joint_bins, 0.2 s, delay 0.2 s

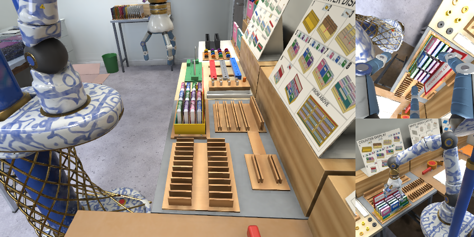R joints 23 16 61 117 -16 57 48, 377 192 248, -1 0 -100, 100 -3 -1, 109, tips 0 -63 147, 54 31 147, -54 31 147. Torso joints 574. Base. Camera 498 -624 507, -9 83 -55, 100 6 -6

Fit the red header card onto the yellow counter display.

done
